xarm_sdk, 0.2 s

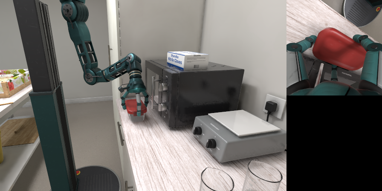R 351 -246 65, 0 0 -100, 0 100 0, 107, tips 0 -60 154, 55 32 152, -54 31 152. Camera 206 -1026 403, 21 92 -32, 97 -23 0
arm.set_servo_cartesian([350.7, -245.7, 64.6, -179.9, 0.0, -180.0])
arm.set_gripper_position(617)
arm.move_thumb(0.0, -59.8, 153.5)
arm.move_index(55.0, 31.8, 152.4)
arm.move_middle(-54.1, 31.2, 152.2)

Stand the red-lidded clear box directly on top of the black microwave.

arm.set_servo_cartesian([350.8, -245.8, 91.5, -179.9, 0.0, -180.0])
arm.set_gripper_position(531)
arm.move_thumb(0.0, -57.0, 153.7)
arm.move_index(40.5, 23.6, 152.7)
arm.move_middle(-40.1, 22.4, 152.3)
